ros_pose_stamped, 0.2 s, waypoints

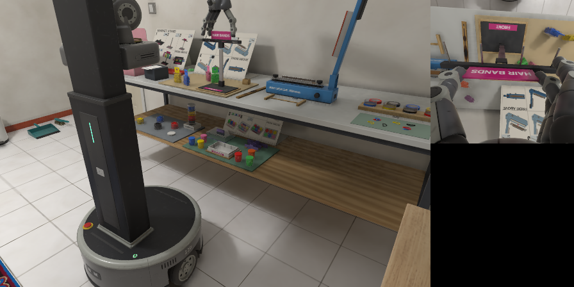R 608 -83 1083, -1 0 -100, 7 100 -1, 124, tips 0 -77 176, 30 94 176, 0 70 178, -30 100 175. Base. Camera -726 -960 1211, 74 51 -43, 56 -83 -2
pose: {position: {x: 0.6080, y: -0.0834, z: 1.0830}, orientation: {x: -0.035, y: -0.999, z: 0.002, w: 0.006}}
gripper: {position: 0.1242}
thumb: {thumb_x: 0.0000, thumb_y: -0.0770, thumb_z: 0.1760}
index: {index_x: 0.0303, index_y: 0.0940, index_z: 0.1759}
middle: {middle_x: 0.0000, middle_y: 0.0704, middle_z: 0.1783}
ring: {ring_x: -0.0303, ring_y: 0.0999, ring_z: 0.1745}
base: {forward: 0.0000, left: 0.0000, turn_left: 0.000}

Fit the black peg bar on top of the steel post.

pose: {position: {x: 0.6082, y: -0.0832, z: 1.0760}, orientation: {x: -0.035, y: -0.999, z: 0.000, w: 0.010}}
gripper: {position: 0.1092}
thumb: {thumb_x: 0.0000, thumb_y: -0.0615, thumb_z: 0.1782}
index: {index_x: 0.0303, index_y: 0.0941, index_z: 0.1758}
middle: {middle_x: 0.0000, middle_y: 0.0461, middle_z: 0.1793}
ring: {ring_x: -0.0303, ring_y: 0.0995, ring_z: 0.1747}
base: {forward: 0.0001, left: 0.0000, turn_left: 0.000}
